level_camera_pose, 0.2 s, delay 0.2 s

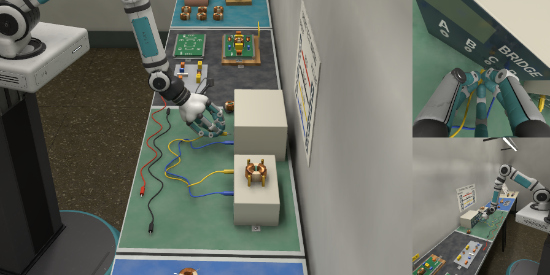R 24 978 1518, 69 72 -4, -28 22 -94, 12, tips 0 -14 147, 13 -5 146, 9 11 147, -8 12 147, -13 -5 146. Base. Camera 1037, -1 55 83, 100 1 0
R506744629569572496472522406012t500500500i500500500m500500500r500500500l500500500 B500500500

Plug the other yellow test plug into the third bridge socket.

R509744629568573496472521406011i501500500r499496498l502504498
